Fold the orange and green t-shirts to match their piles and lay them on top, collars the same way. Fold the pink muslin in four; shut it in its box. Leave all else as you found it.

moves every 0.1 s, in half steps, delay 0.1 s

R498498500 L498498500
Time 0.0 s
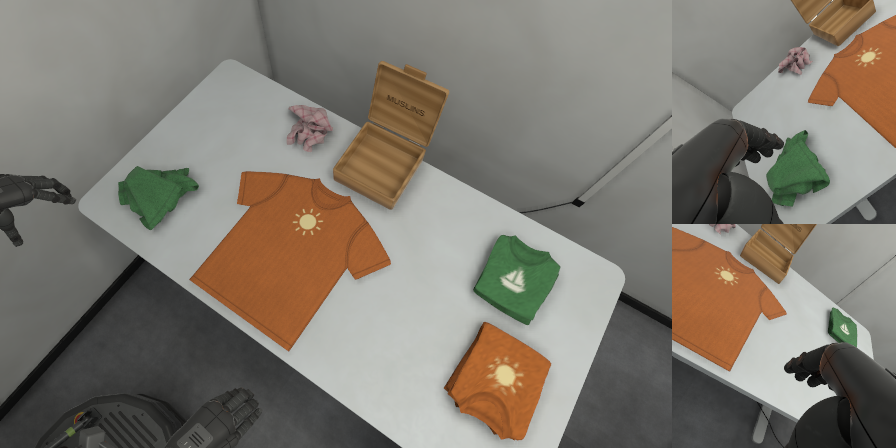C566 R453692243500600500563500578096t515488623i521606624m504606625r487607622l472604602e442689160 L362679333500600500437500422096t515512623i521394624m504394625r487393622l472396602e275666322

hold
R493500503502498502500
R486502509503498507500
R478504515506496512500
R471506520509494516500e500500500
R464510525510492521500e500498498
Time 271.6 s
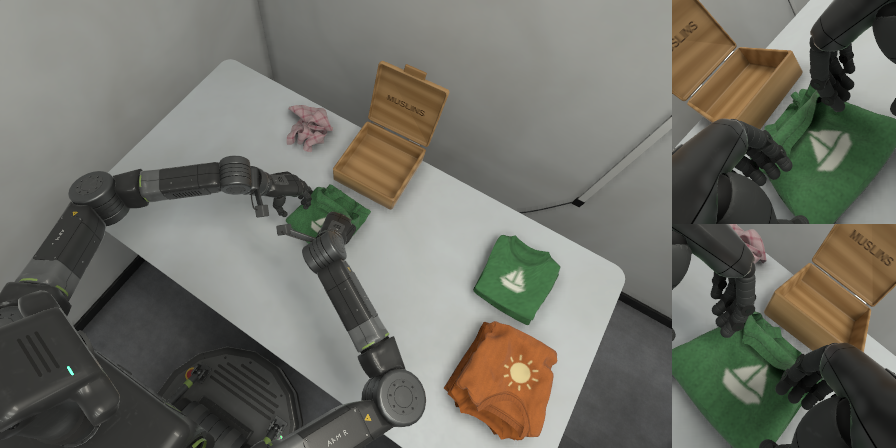C566 R498746350487599506539500592044t515518624i521576625m504577625r488577622l473578609e528705252 L475746370507599488411501455043t515482624i521424625m504424625r487423622l472422610e372702355

R498568500 L500570500e506528493
R498560500 L500562500500500500500
R498540498 L498540498
R498514498 L498514498
L498500498
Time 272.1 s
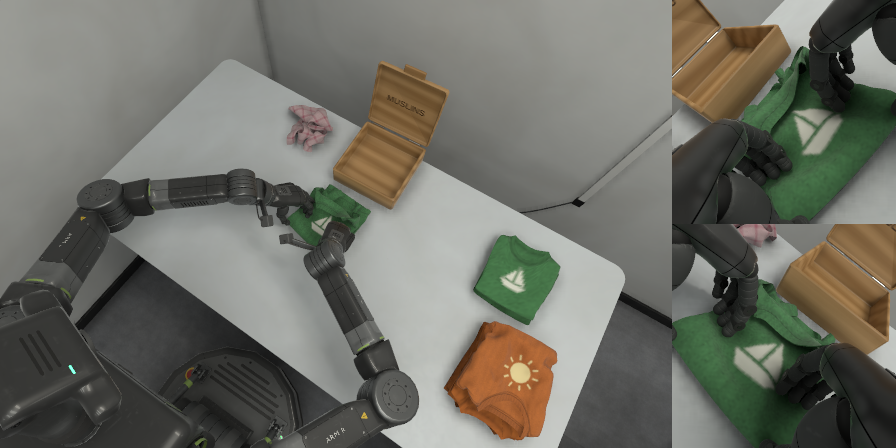C566 R497760350488599505539500592044t515518624i521576625m504576625r488577621l473578609e526711252 L476760370507599488411500455043t515482624i521424625m504424625r487423622l472422610e373707353

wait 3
Rm501500500
hold
R500500498r499501500 L498502498
R500502498 L498504498
R498504500
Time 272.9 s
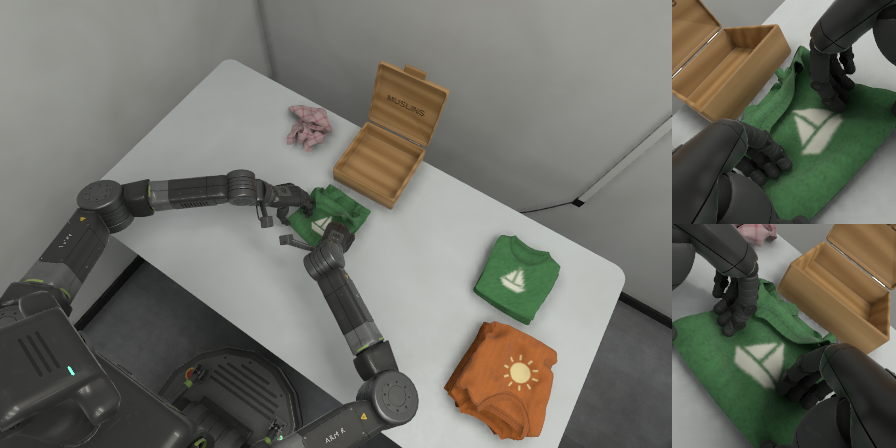C566 R498760349488599505539500592044t515518624i521576625m505576625r487577621l473578609e526711251 L476760370507599488411501455043t515482624i521424625m504424625r487423622l472422610e373707353

Rm500500501
L498504498
R498502498
R498504498i499500500 L498504498
Rm499500500r500500501 L498506498
hold
Li500499500m500499501
Rr501500500
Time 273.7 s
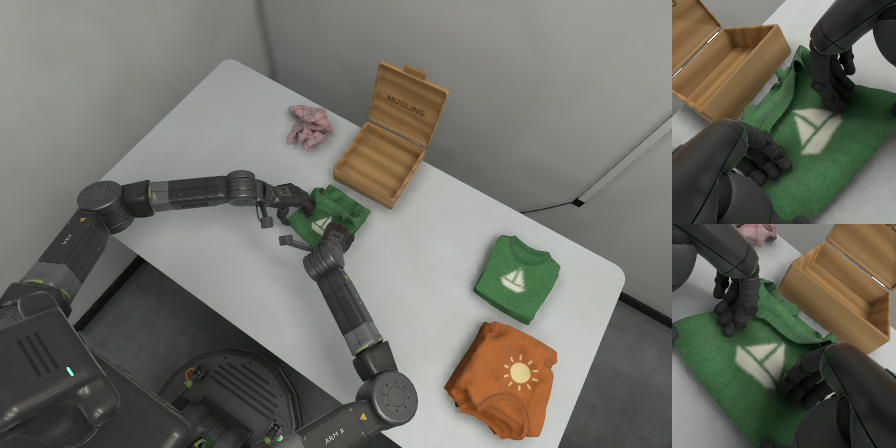C566 R497760350488599506539499592044t515518624i521576626m504576625r488577622l473578609e526712252 L476760370507599488411501455044t515482624i521424625m504424625r488423621l472422610e373708353

Rm500501501r501501500
Ri501500501 Lr501499500
hold
Rt500501500i501498500m500499500r500498500 Lt500498500i500501500m500501501r500501500
Rt500504500i500497499r500494500l500494500 Lt501495499r500506500l500505500
R500506498t501510499i500494499m500497500r500493500 Lt501490499i500505500m500502500
Rt501514498i500493499m500496500 Lt501485497i500507499m500503499r500505500l500505500
R498504498t501513498i500493499m500496500r500496500l500497500 Li500507499m500504499l500503500
Rt501512497i500492498m500495499r500496500l500496500 Lt501488497i500508499m500505500r500503500l500503500
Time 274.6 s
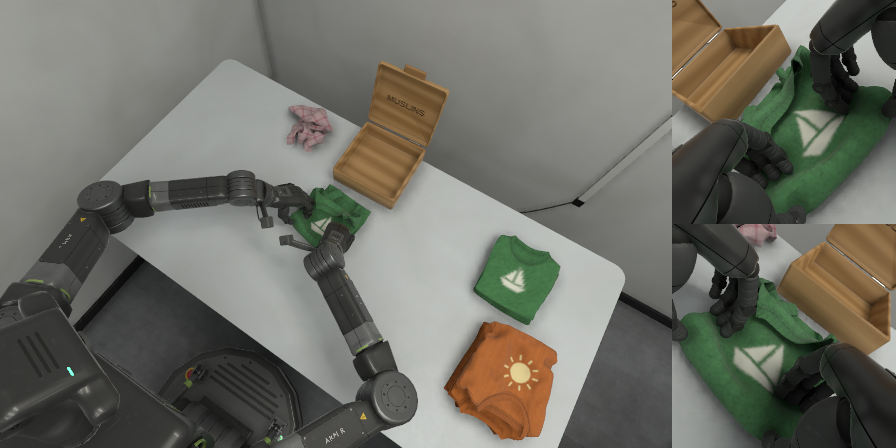C566 R498761350488599506539499592026t516530623i521569625m504572625r488571622l473572609e526712252 L476760370507599488411501455025t516469622i521430624m504427624r488429621l472427610e373708353

Rt500509498i499493499m500495499r500495500l500495500 Lt501492498m500505500r500504500l500504500
Rm500495500 L497506497t500492498i500506499m500505500
Rt500505499i500496500m500496500r500496499l500497500 Lt500493499i500506499m500506500r500504500l501504500
R498506498t500508498i500494499m500495500r500496499l500497500 Lt500493499i500506499r500503500
Rt500509498i500494499m500495500r500496500l500497500 Lt500492498i499506499m500505500r500504500l500504500
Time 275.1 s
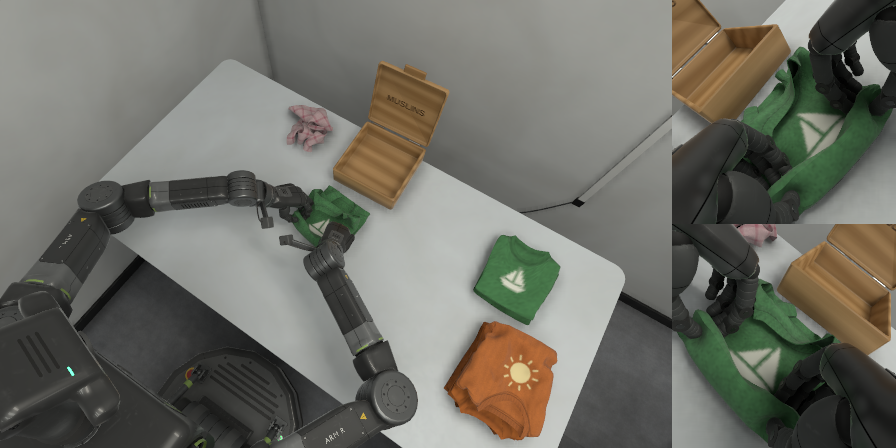C566 R498761350488599506539499592012t517537621i521562624m504567624r488565621l473567610e526712252 L476761370507599488411501455010t517460621i521437624m504433624r488434621l473433610e373708353

Rt500511496i500493498m500494499r500496500l500497500 L497506497t501490496i499507498m500506499r500504500l500503500
R499504496t500512496i500492498m500494499r500496500l500497500 Lt501490496i499508498m500506499r500504500l500503500
Rt501514495i500490497m500494499r500496500l500497500 Lt501488495i500510497m500506499l500503500
Rt501514494m500495499 Lt501486495i500511497m500506499r500502500
R498506498t501518492i499487495m500493498r500496500l500497500 Lt502482492i500513496m500507498r500503500
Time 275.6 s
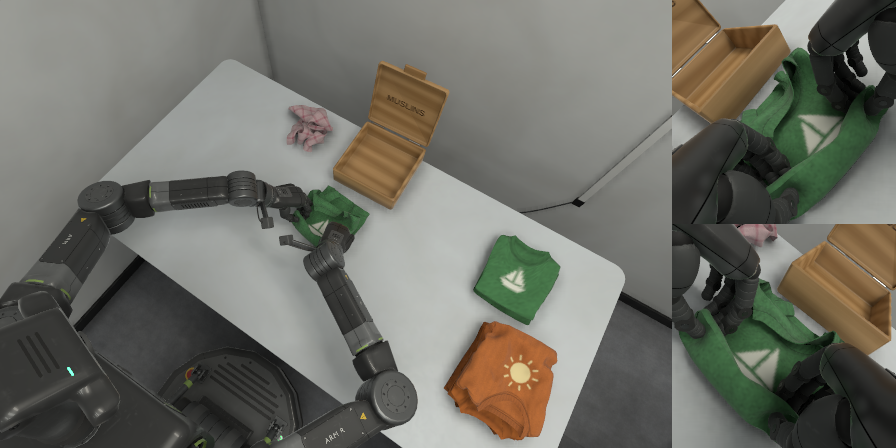C566 R497761350488599506539499592004t517542621i521561624m504562624r488561622l473562609e526712252 L476761370507599488411501455005t517458621i521438624m504438624r488438621l472437610e373708353

Ri499486495m501493498 L497508497t502481491i499514495m500507498l500502500
Rt501519491m501493498 Lt502481491i499515495m500507498r500504500l500502500
Ri499485495m501493498r500497499l500498500 Lm500507498
R499506496t501520491i499484495m500492498 Lt502480491l500502500
L496506499i499516495m500507498
Rt501521490i500484494r500497500l500499500 Lt502480490m501508498r500503500
Rt502522489i500483493m500491497r500496500l500498500 Lt502479490i500517494l500501500
Lm501508497r500503500l500502500
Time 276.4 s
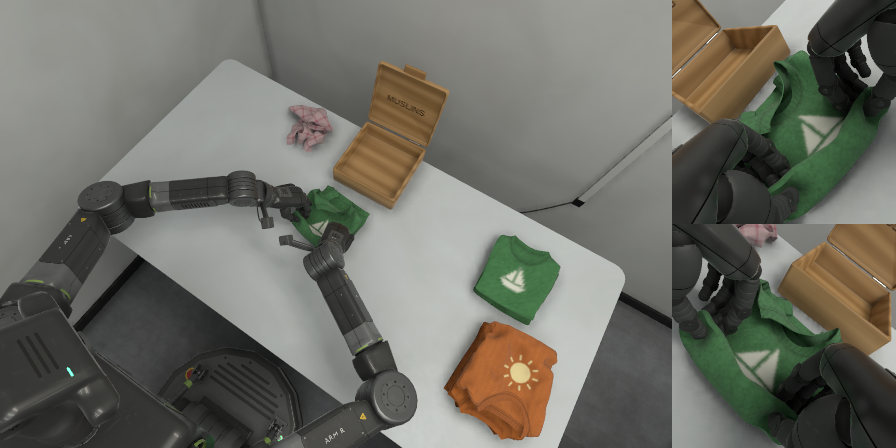C566 R497761350488599506539499592003t517542621i521560625m504560624r488558622l473558610e526712252 L476760370507599488411501455003t517457621i520439625m504440624r487442622l472441610e373708353

Lt502478489i500518493m500509497r500503499
Rt501523489
Rm501492497l500499500
Ri498483494 L495508497
hold
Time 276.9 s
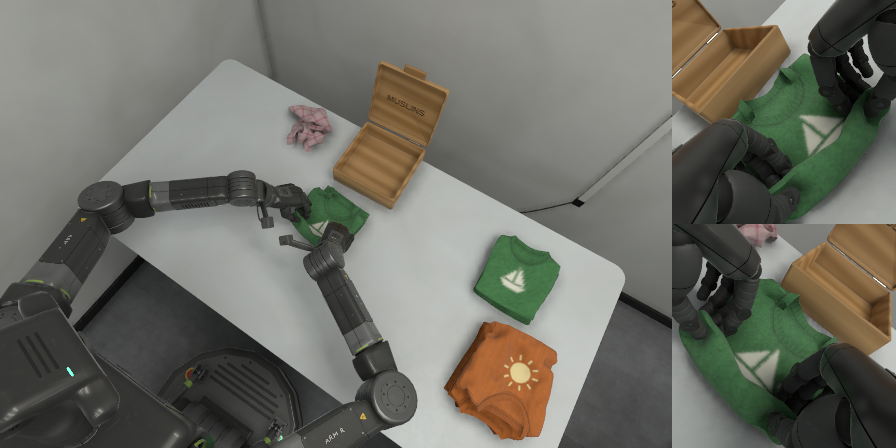C566 R497761350488599506539499592002t518542622i522560625m504559625r487556622l473556610e526712252 L476760370507599488411501455003t517457622i522439625m504440625r487444622l472443610e373708353

Rm501491497r500498500
Ri499482493
R499504496t501524488r500497499l500499500
R501498496i498482493 L494502499497500503500t502477489
R501490496498502502500m500491496 L492492500
R503478497500502502500 L494480501r500502500l500501500
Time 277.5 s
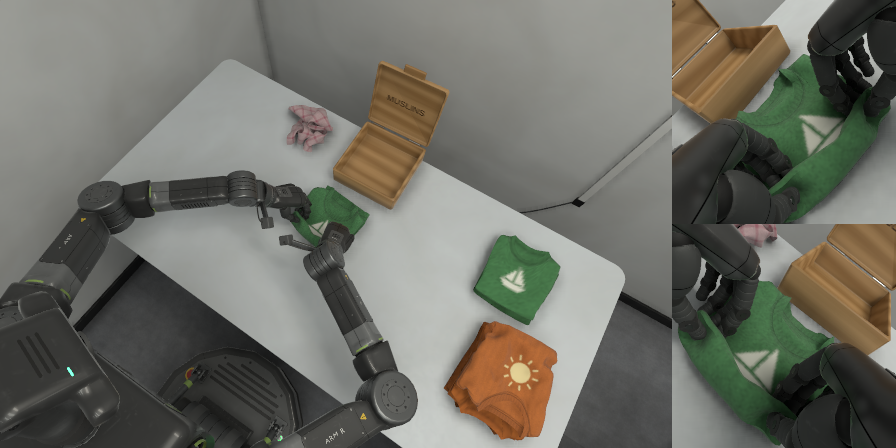C566 R497760350488599505539500592002t518542622i521559626m505558625r487554622l473555609e526711252 L476760370506599487411500455002t517457622i522439625m504440625r487444622l472443610e373707353

R502466498502500500500i500481493 L500466502500500498500m501509496
R502458500504500499500t502525488r500499500 L502458502503500497500i498519493
R502454502505500497500 L501454504503500497500
R503442503507500495500m501491496r500499500l500499500 L501444504504498493500t501477488
R503428503509500496500i499480492 L503428503504500491500m500510496r500501500
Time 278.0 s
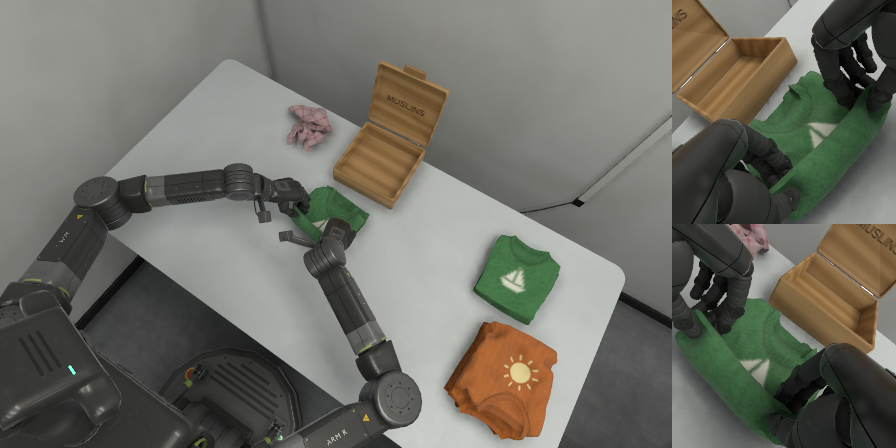C566 R498751350489599508540497592002t517542622i521559626m504558625r487553622l473555609e528708251 L476751371508599489411502455002t517457622i522439626m505440625r487446622l472444610e371704354

R504420501511500496500m500490496e511468498 L502420502505500489500l500501500
R502420500512500494500r500499500e511466498 L502420500505500489500
R502420500512500494500t502526487e510468500 L502418502507500489500t502476488
R502420502512498494500l500499500e508472500 L502420500507500489500e492470508
R506418501513494497500e510472494 L501418496507494487500e490468506
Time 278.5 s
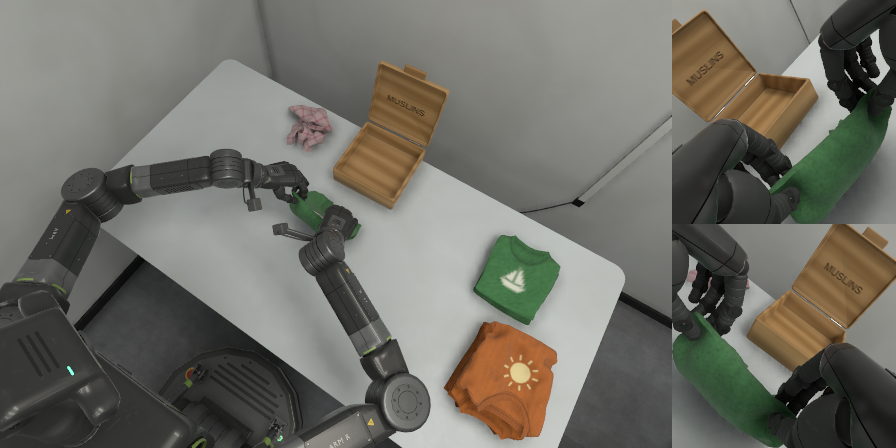C566 R499731351493598518539486591001t517542622i519560626m503557625r487552621l473554609e531700251 L477731372518598494411513455002t517457622i522439626m504441625r487446622l472445610e369697356

R509414498513490497500e514470485 L500414490507488487500
R510416494513486497500e514470485 L500416484507486489500
R509416496513484495500e512472484 L500416482509484490500
R511416496515484495500e510472484 L500416484509484488500
R509416496515484497500 L500416484509484488500
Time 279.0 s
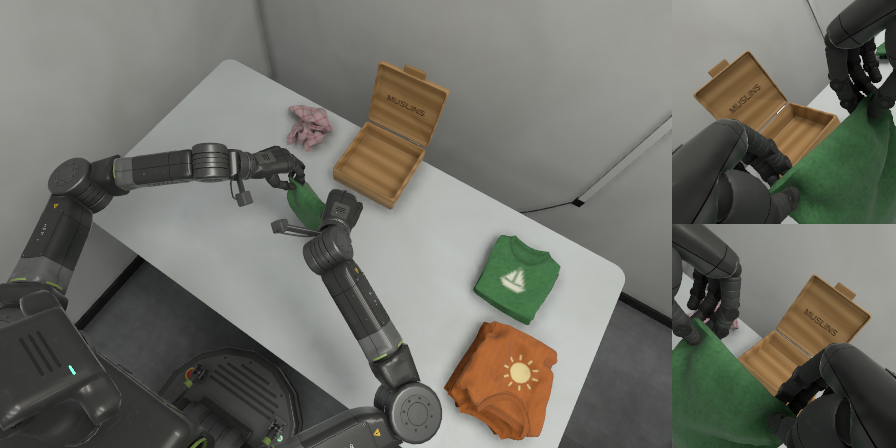C566 R502709351494595529528474592001t517542622i519560626m503557625r487551621l473553609e534691247 L478709370529596503419526447002t517456622i522438626m504440626r487446622l472445610e367688357

R512418494513484497500 L498418483509486490500
R509418496513486497500 L500420484507486489500i498520492
R507446497509490498500 L499446487504490493500r500501500
R500476498504496499500 L499476494503496497500
hold
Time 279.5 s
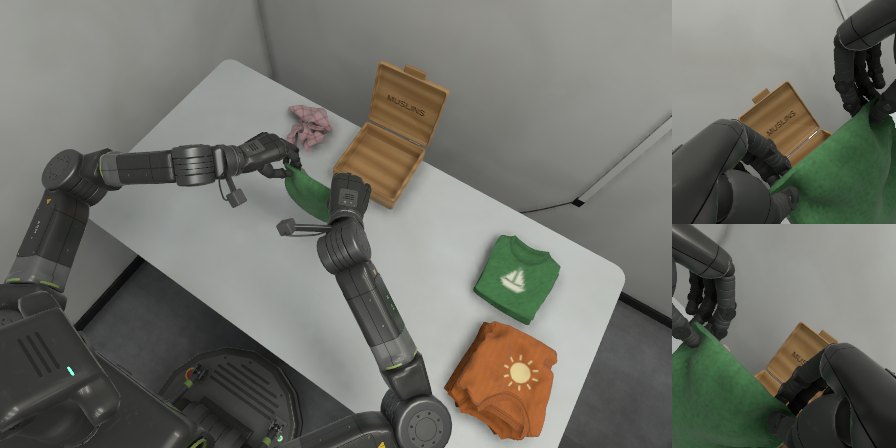C566 R505691351492592538517464592001t517543622i519560626m503557625r487551621l473553609e535687244 L478692366536592512428536440002t517456622i521438626m504440626r487447622l472445610e369683358

hold
hold
hold
hold
R500500498 L498500500
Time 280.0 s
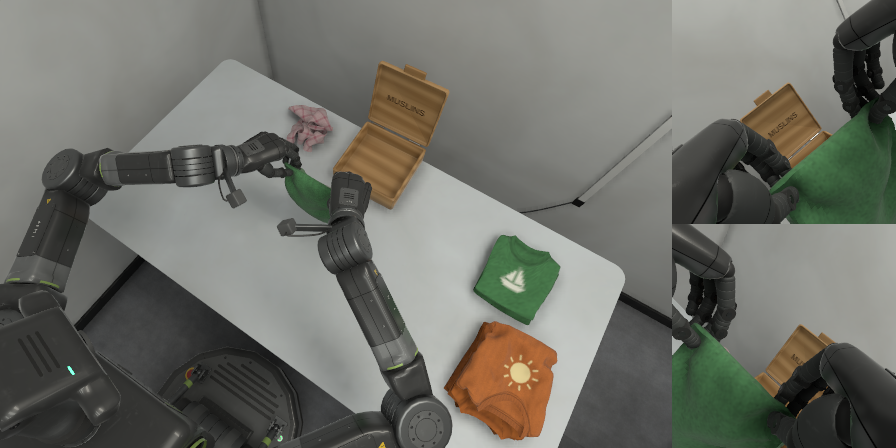C566 R504691351493592538517463591001t517543622i519560626m503557625r487551621l473553609e535687244 L478691367536592512428536441002t516456622i520438626m504440626r487447622l472445610e369683358

hold
L498500500
hold
hold
hold
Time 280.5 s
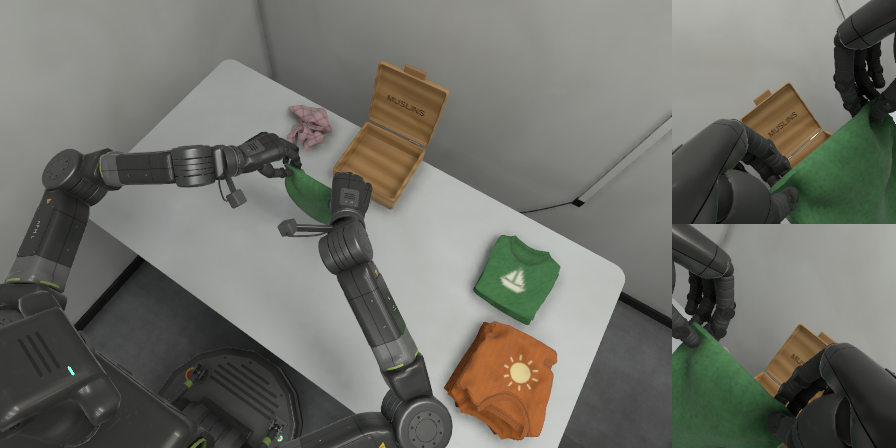C566 R505692351493592538517463591001t517543622i519560626m503557625r487551621l473553609e535687244 L478692367536592512428536441002t516456622i520438626m504440626r487447622l472445610e369683358

hold
hold
hold
hold
hold
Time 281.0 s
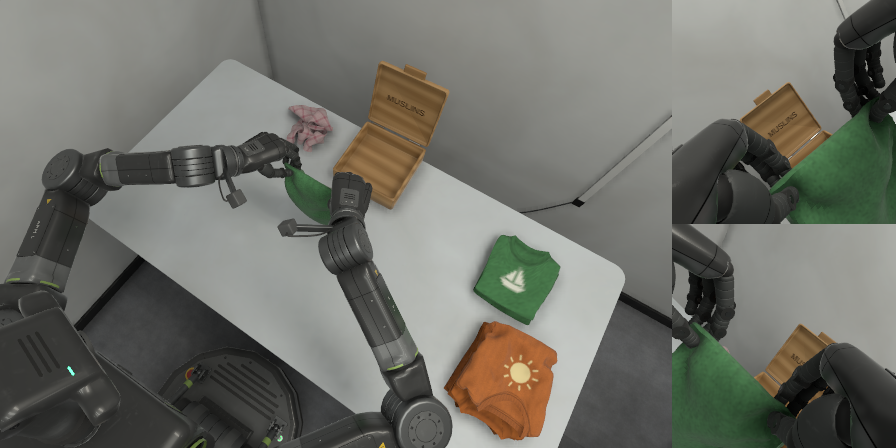C566 R505692351493592538517463591001t517543622i519560626m503557625r487551621l473553609e535687244 L478692367536592512428536441002t516456622i520438626m504440626r487447622l472445610e369683358

hold
hold
hold
hold
hold
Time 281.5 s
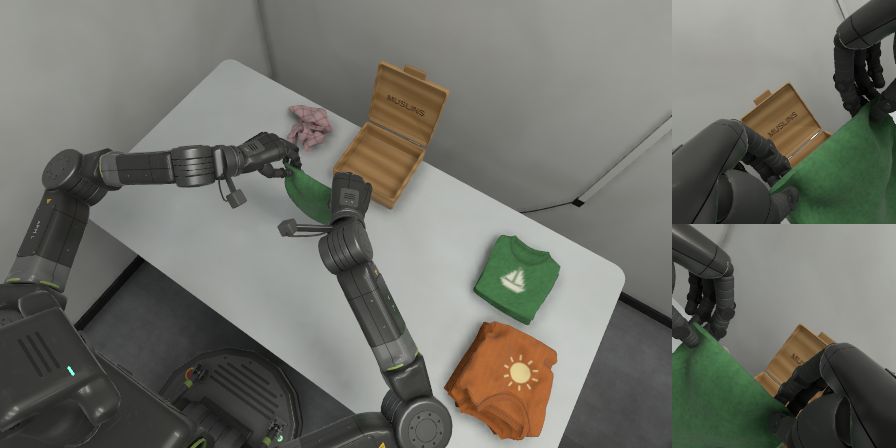C566 R505692351493592538517463591001t517543622i519560626m503557625r487551621l473553609e535687244 L478692367536592512428536441002t516456622i520438626m504440626r487447622l472445610e369683358

hold
hold
hold
B505497495
B514490488
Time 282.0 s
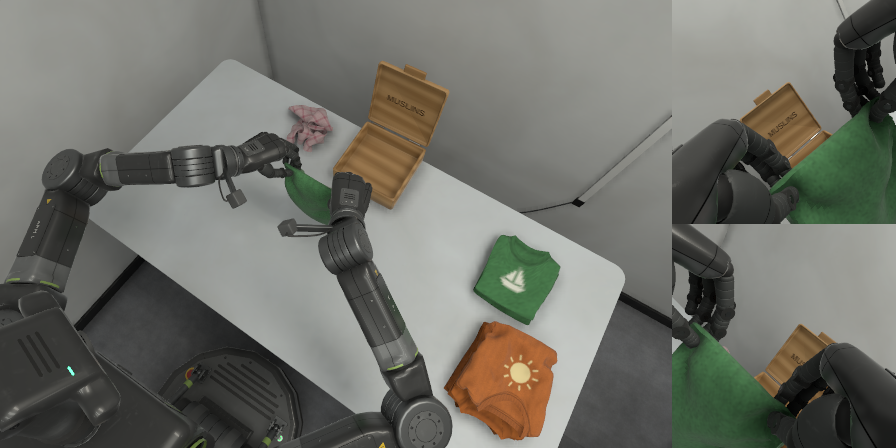C566 R505691351493592538517463591001t518543622i519560626m503557625r487551621l473553609e536687244 L479692367537592512428536441002t516456622i520438626m504440626r487447622l472445610e370683358

B524483479
B533477471
B541471463
B546467459
B550464456
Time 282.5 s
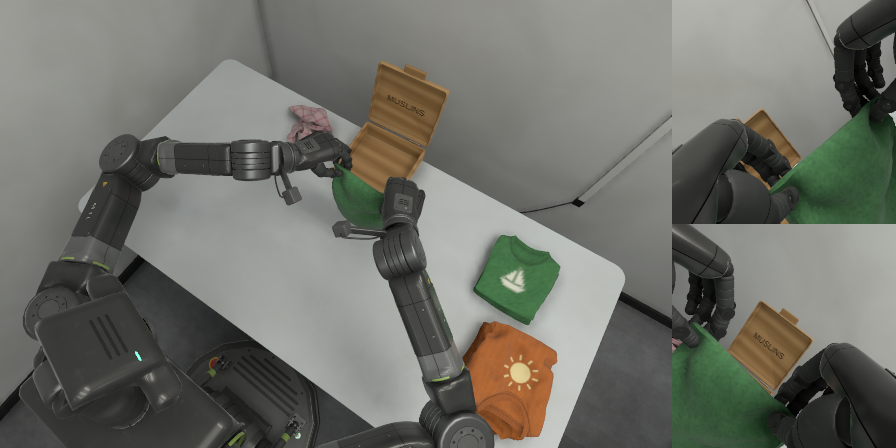C566 R540692347497592539528464589001t517543622i519560626m503557625r487551621l473553609e558687237 L516692366538592508421536450002t517456622i520438626m504440626r487447622l472445610e406683369

B553463454
B553462452
R498498498 B551463453
B547466458
B543470462
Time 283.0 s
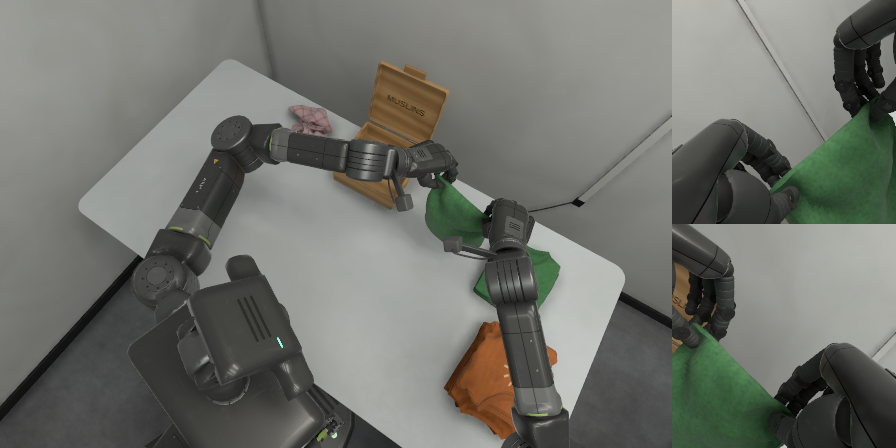C566 R590692333504592539543463583001t517543622i519560626m503557625r487551621l473553609e588687222 L569692356538592501414536464002t517456622i520438626m504440626r487447622l472445610e462683378

B534476469
B527481476
B518488485
B507495494
hold
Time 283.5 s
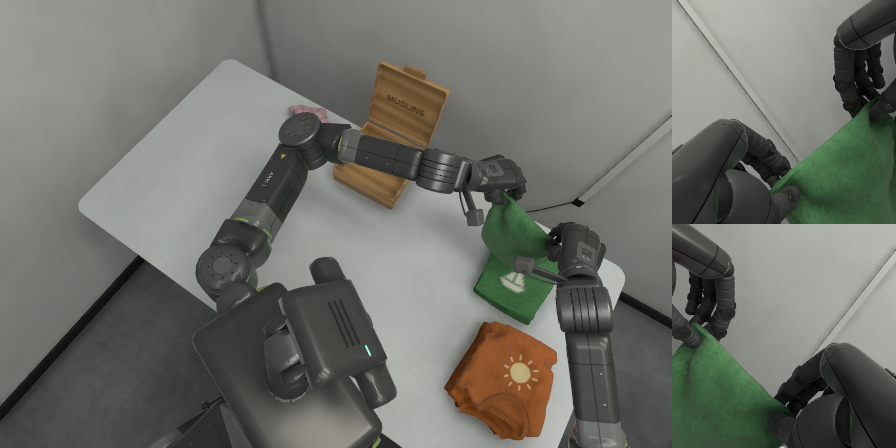C566 R612692324507592538549464579001t517543622i519560626m503558625r487551621l473553609e601687213 L593692348538593498411536471002t517456622i520438626m504440626r487447622l472445610e486683379

L492496500
hold
hold
hold
hold
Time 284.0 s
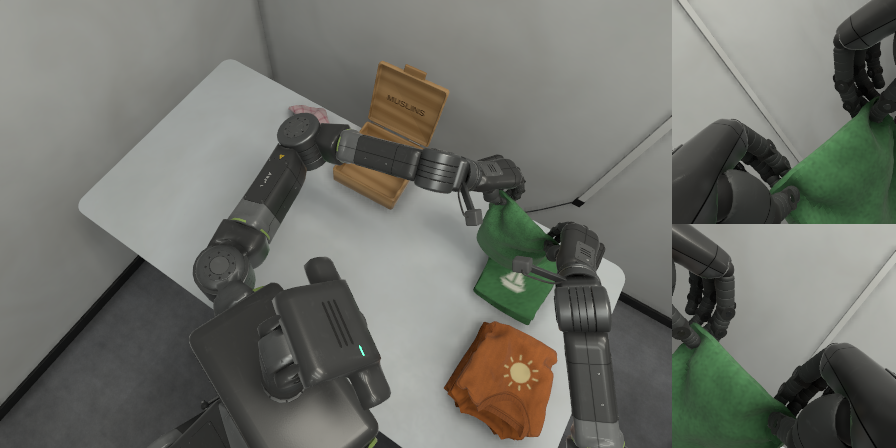C566 R611692324507592538549464579001t517543622i519560626m503558625r487551621l473553609e600687214 L592692348538592498411536471002t517456622i520438626m504440626r487447622l472445610e486683379

hold
hold
hold
hold
hold
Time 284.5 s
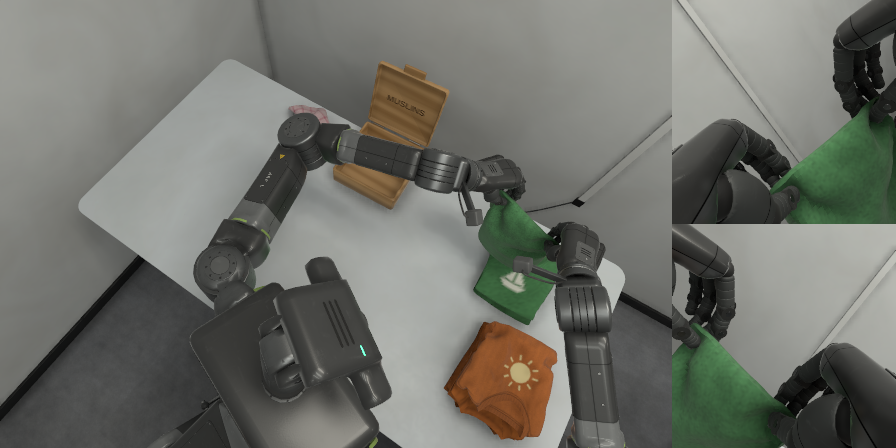C566 R610692324507592538549463579001t517543622i519560626m503558625r487551621l473553609e600687213 L592692348538592498412536471002t517456622i520438626m504440626r487447622l472445610e486683379

R521500507502494500500 L516500502500494498500
R544504516502488498500 L536504504500488498500
R559508520502486498500 L546508506502486498500
R559506520502486498500 L548506507503486497500
R555504519504486499500 L546504506501486496500
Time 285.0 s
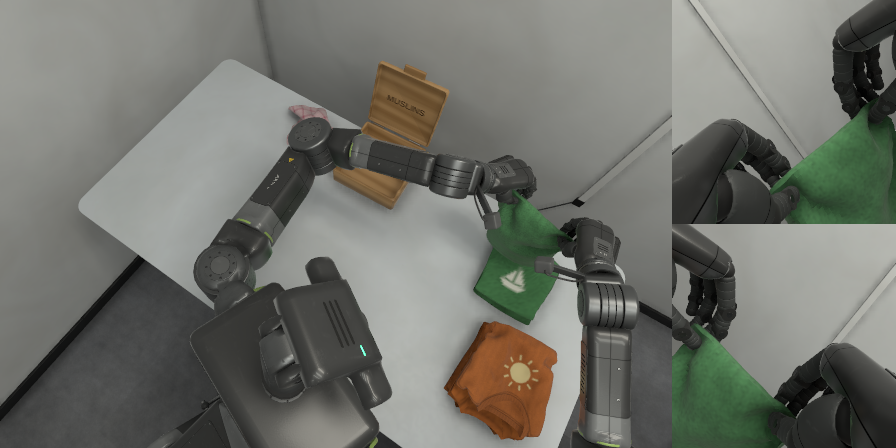C566 R621693328503592540541462583001t517543622i519560626m503558625r487551621l473553609e600688216 L601693350540592503415538463002t517456622i520438626m504440626r487447622l472445610e494684375

R553504518505486497500 L544504506501486496500
R555504519503488497500 L543506508503486497500
R557506519502488498500 L543506508503486497500
R555504519502486498500 L543506508501486496500
R555506519503486497500 L546504506501486496500e538494468
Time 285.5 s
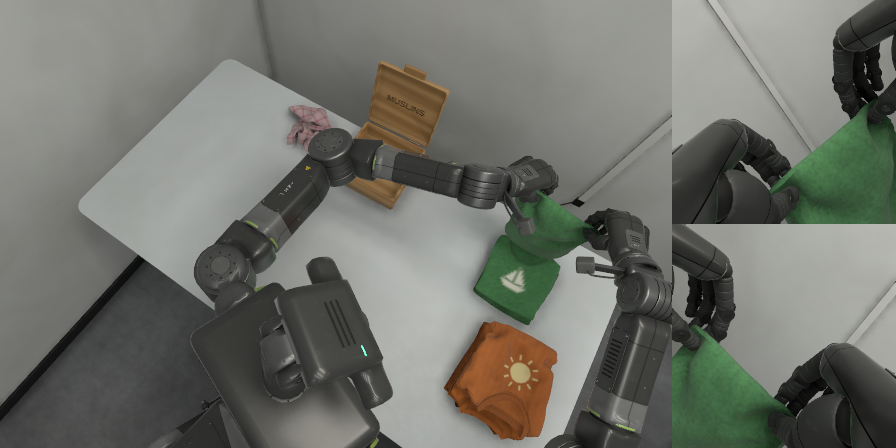C566 R637695333499591542530460587001t517543622i519560626m503557625r487551621l473553609e600689226 L613695352541591509421540453002t517456622i520438626m504440626r487447622l472445610e504684368

R555504519503486497500 L544504506503486497500
R551504518502488498500 L539502507503486495500
R530502513502492498500 L525502506501490496500
R509500504 L508498502
R498496500
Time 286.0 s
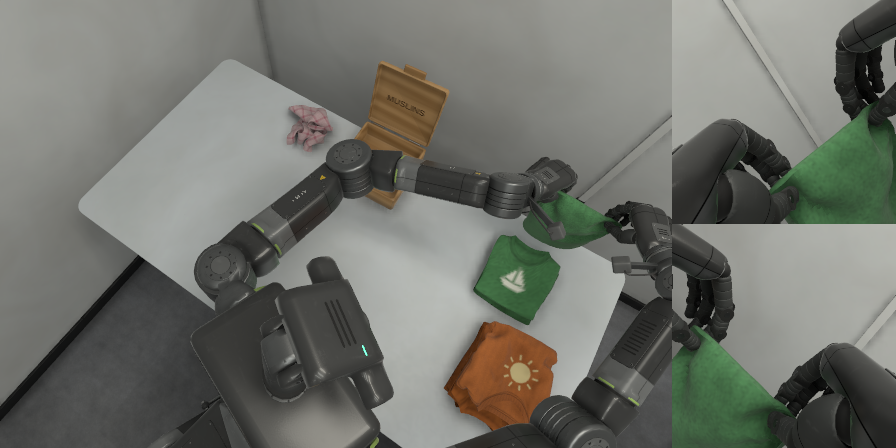C566 R647697337496590544522458588001t517543622i519560626m503557625r487551621l473553609e597687238 L622697354542590513427542446002t517456622i520438626m504440626r487447622l472445610e511683362

hold
hold
hold
hold
L498498502
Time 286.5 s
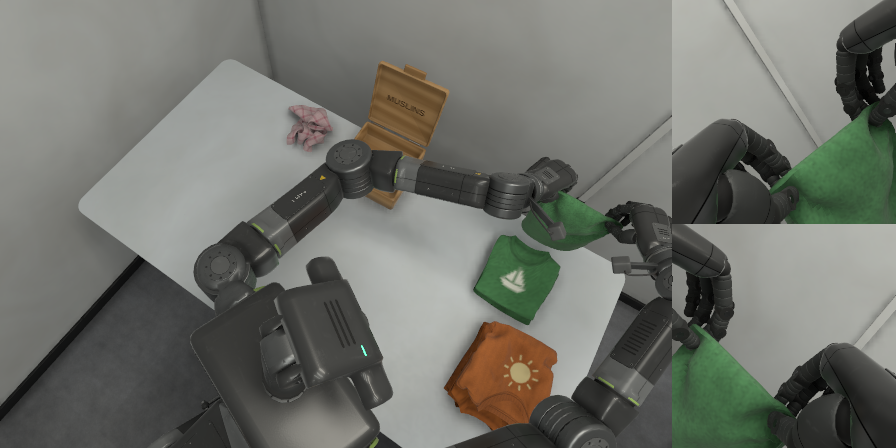C566 R647697337496590544522458588001t517543622i519560626m503557625r487551621l473553609e597687238 L622697354542590513427542446002t517456622i520438626m504440626r487447622l472445610e511683362

hold
L498498502
hold
hold
hold
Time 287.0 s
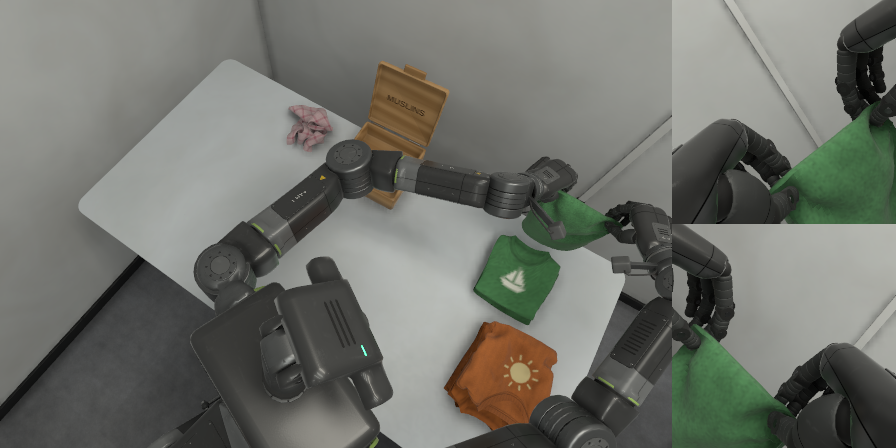C566 R647697337497590544522458588001t517543622i519560626m503557625r487551621l473553609e597687238 L622697354542590513427542446002t517456622i520438626m504440626r487447622l472445610e511683362

hold
hold
hold
hold
hold
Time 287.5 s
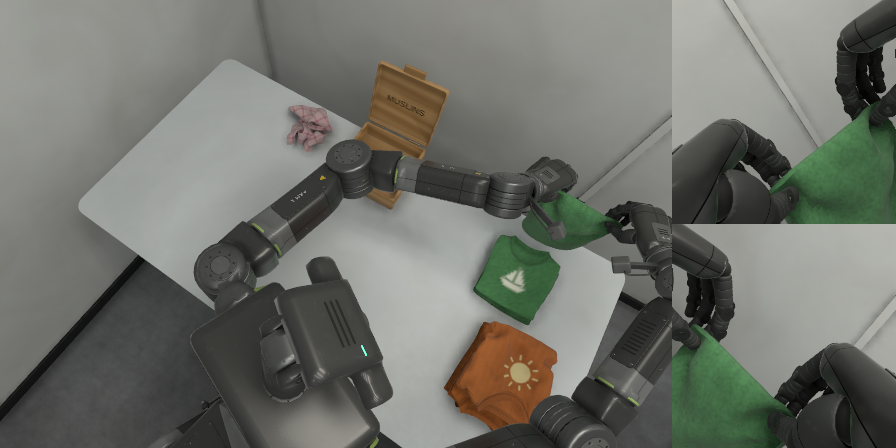C566 R647697337497590544522458588001t517543622i519560626m503557625r487551621l473553609e597687238 L622697354542590513427542447002t517456622i520438626m504440626r487447622l472445610e511683362

hold
hold
hold
hold
hold
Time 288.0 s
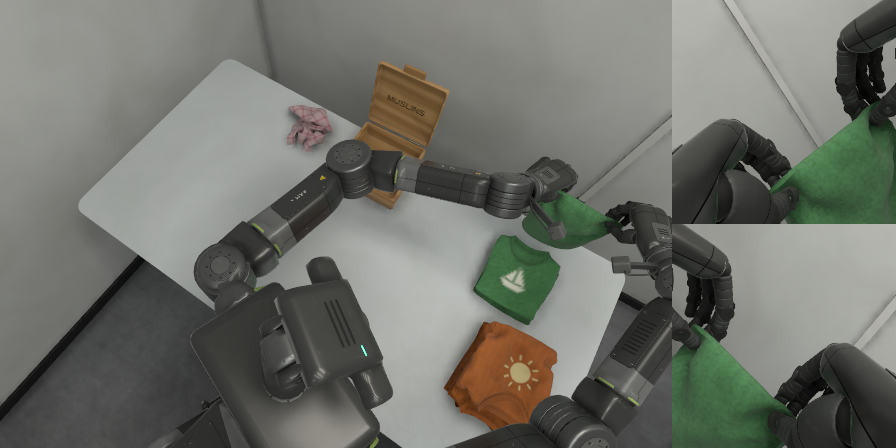C566 R647697337497590544522458588001t517543622i519560626m503557625r487551621l473553609e597687238 L622697354542590513427542447002t517456622i520438626m504440626r487447622l472445610e511683362

hold
hold
hold
R489514493500498500500 L489514495
R484532490 L482532488500498500500
R480544487500498500500 L479544485
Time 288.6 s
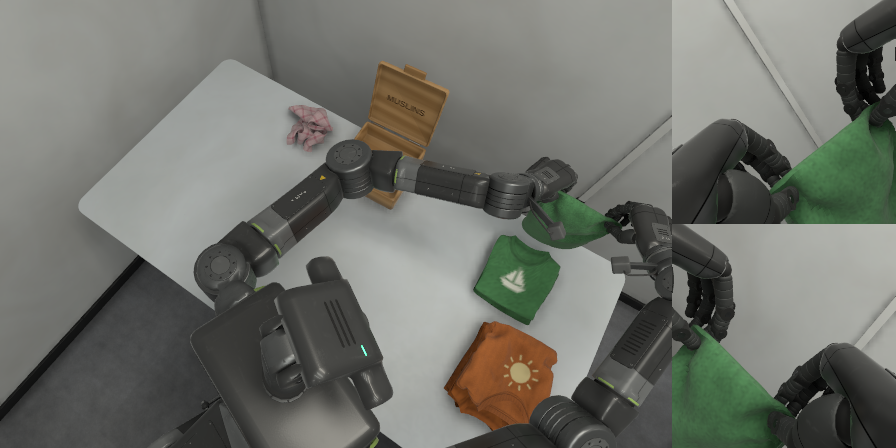C566 R646699336496590544521458588001t517543622i519560626m503557625r487551621l473553609e597690236 L621699353542590513427542446002t517456622i520438626m504440626r487447622l472445610e510686363

R482540488 L481540485502496500500
R480540487502496500500 L478540487e492520506
R480538487e501526476 L479540485500498500500
R481536483 L481538483
R484530480 L484532482500500498500
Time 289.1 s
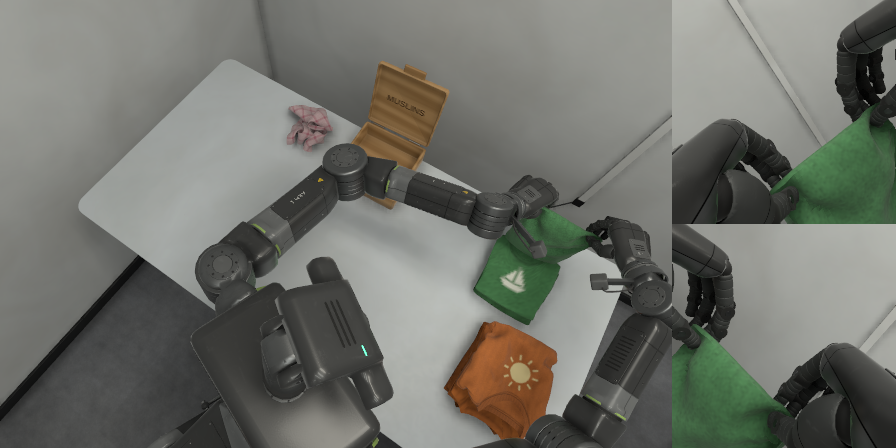C566 R642710333495589544520457588001t517543622i519560626m503557625r487551621l473553609e598697228 L616710349542590515428542445002t517456622i520438626m504440626r487447622l472445610e507691364

R484532480502498498500 L484530480
R486532480 L484532480502500498500
R486532480502500498500 L484532480502500498500
R484530480 L484532480
R485530478502500500500r500499500 L484530480500500498500
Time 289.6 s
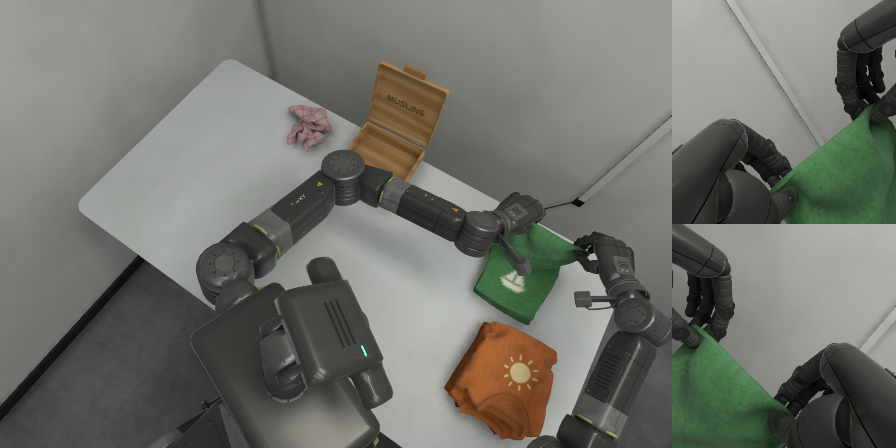C566 R639719328496589546519456588001t518543622i519560626m503557625r487551621l473553609e597705220 L613719344543589516429544446002t517456622i520438626m504440626r487447622l472445610e506698364

R484528480 L486528480
R484528480 L486528480e498514498
R484528480 L484530480
R486528480 L484528480
R484526480 L486528480
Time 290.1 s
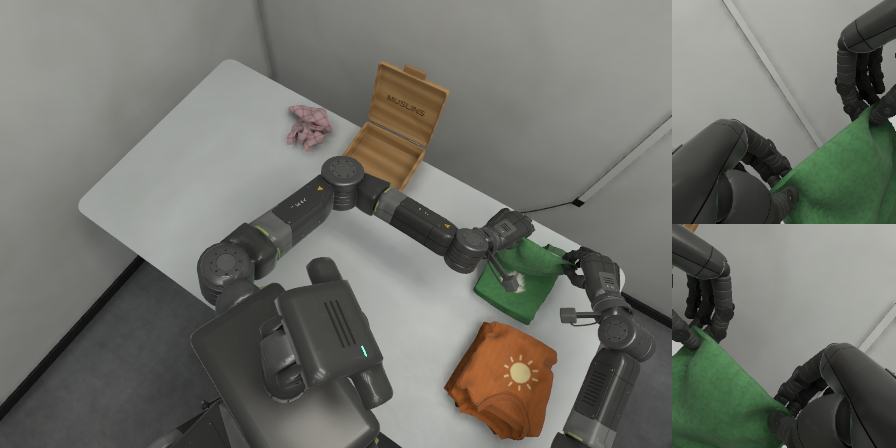C566 R635727322496588547519455587001t518543622i519560626m503557625r487551621l473553609e595710212 L609727339544589516429545446002t517456622i520438626m504440626r487447622l472445610e505702363

R486526480 L486526480
R486528480498500500500 L484526480
R484528482 L484526480
R486526482e495506478 L486526482498500502500
R490514490 L490516490
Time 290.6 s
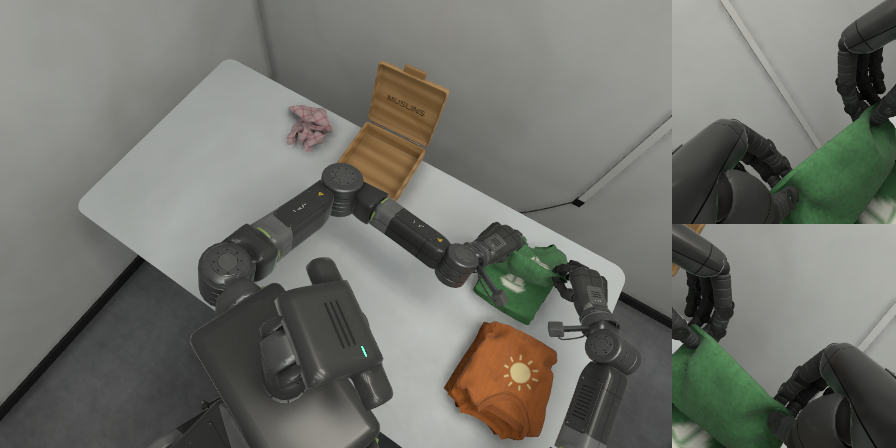C566 R632735317496589546519456588001t518543622i519560626m503557625r487551621l473553609e594713206 L606735333543589516429545446002t517456622i520438626m504440626r487447622l472445610e505708362

R495502495
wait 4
R498496502
hold
R498496502
hold
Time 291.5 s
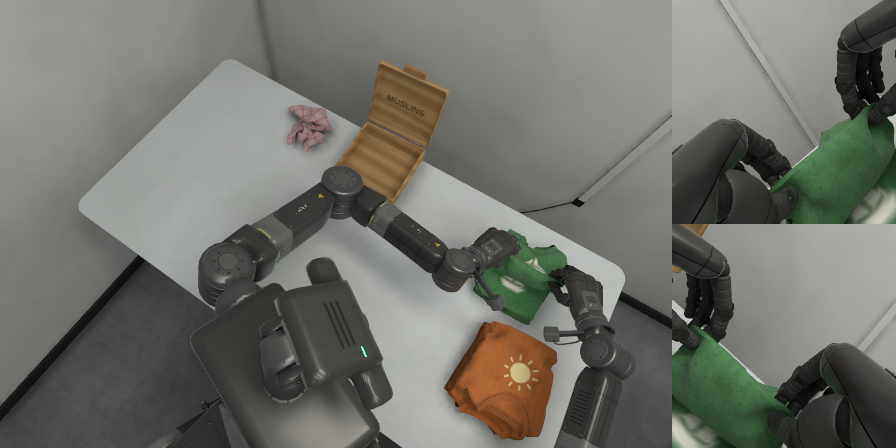C566 R631736316496589546519456588001t518543622i519560626m503557625r487551621l473553609e594713205 L605737333543589515428544445002t517456622i520438626m504440626r487447622l472445610e505708362

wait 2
R492508492496500501500 L492508492500498502500
R486518482494500501500 L486518482497498503500e503504495
R481524477494500501500 L483524476497500503500
R481522477494500501500 L485520478497500503500
R480522479493500503500 L483522478497500505500
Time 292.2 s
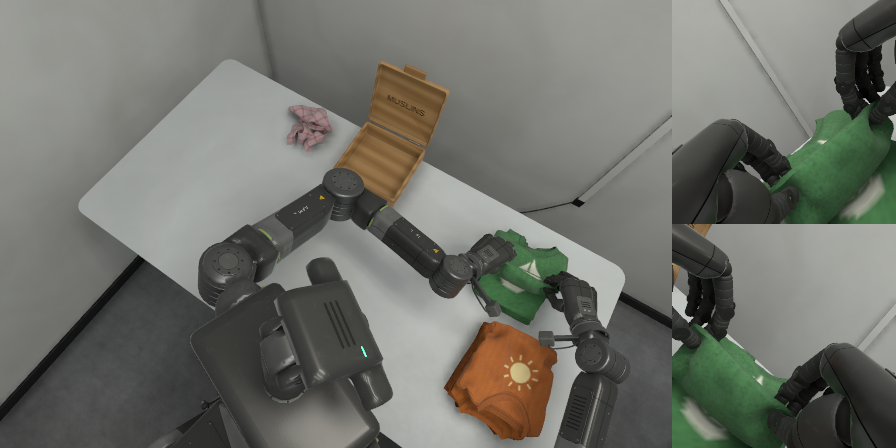C566 R628741312495591542519460590001t518543622i519560626m503557625r487551621l473553609e593713201 L603741329540590514428541444002t517456622i520438626m504440626r487447622l472445610e505710361

R482522480493500503500 L484522480495500505500
R484520480491500502500 L484520480494500507500
R486518482489500502500 L486516480494500509500
R486514482489500502500 L488514481494500509500
R486514482487500501500 L488516483492500508500
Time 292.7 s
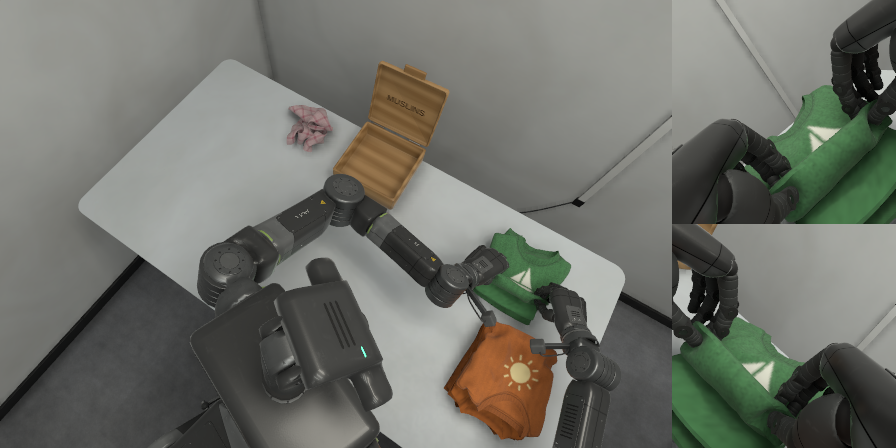C566 R625747307493594535520467592001t518543622i519560626m503557625r487551621l473553609e592713197 L599747323534594509425533442002t517456622i520438626m504440626r487447622l472445610e505713358

R486514482487500501500 L488516483492500508500
R487512485489500502500 L488514483494500509500
R490508490493500503500 L490508490
hold
hold
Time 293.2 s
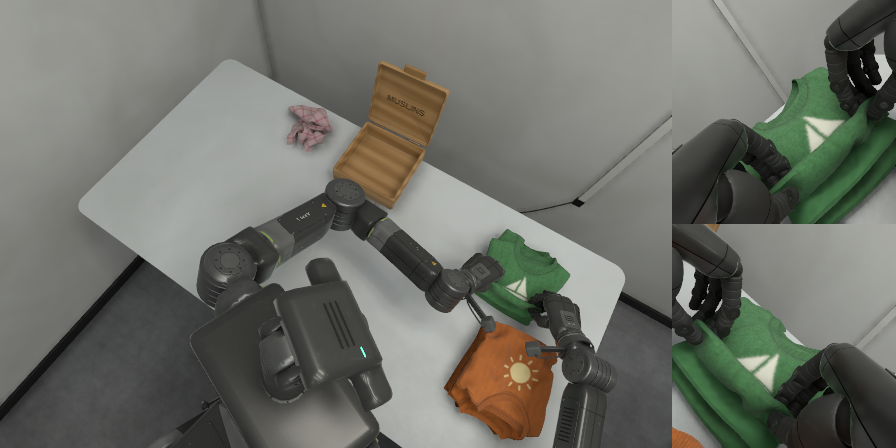C566 R622750303492596528521474594001t518542622i519560626m503557625r487551621l473553609e592712196 L597750320529596506424527441002t517456622i520438626m504440626r487447622l472445610e506714357

R498500500
hold
Lt502478489i500519493
Rt501521490i501482493m501492497r500501500l500501500 Lt501485494i500515495m500508497
R497500497t499507498i501490497m501497499r500505500l500504500 L498498500t500489496i500513496m500507498
Rt497494501i501499499m501502500r500508500l500508500 L497498497t500492497i499511497m500505498r500498500l500499500
R497498497t497494502i500498499m501501500l500505500 Lt499499499i499506498m500503498r500496500l500496500
R496496499t496488501i500505499m501506500r500509500l500508500 L497498497t498510501i499498499m500497499r501492499l500493500
R496496499t497493501i500501500m500502500r500503500l500503500 L497496497t498507501i500502499m500500499r500495500l500495500
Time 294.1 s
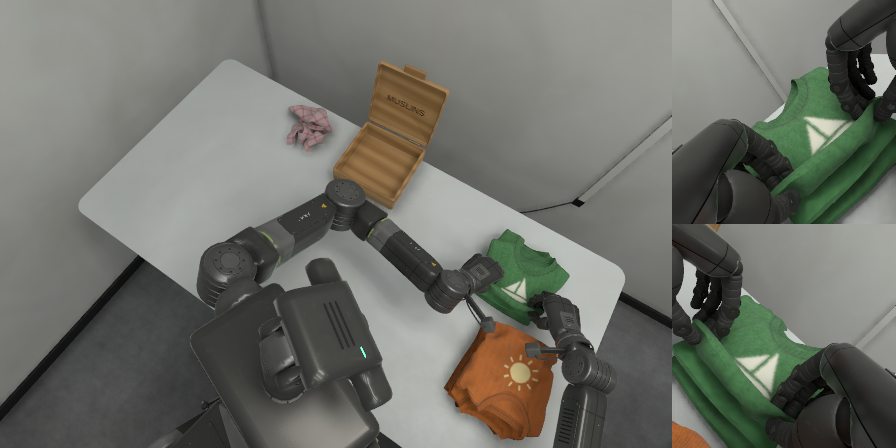C566 R622750303492596528521475594010t516535625i521560625m504559625r487559621l473560609e592712195 L597750319529596506424527441007t516461623i521440625m503440625r487443621l472441610e506714357

R496496499t498491500i500506500m500507500r500506500l500507500 Lt499512501i500496500m501495500r500491500l501494500
R496494499t500499500i500501500m500503500r500502500l500502500 L496494499t499507501i500498500m501497500r500496501
R496494499t501498500i500504500m500504500r500505500l500505500 L496494499t500506501i500494500m501494500r500494500l500494500
R496494499t501501500i500501500m500501500r500502500l500502500 L496494499t500501500i500498500m500498500r500498500l500497500
R497494497t501498500i500503500m500502500r500503500l500504500 Lt500501500i500497500m500497500r500496500l500496500
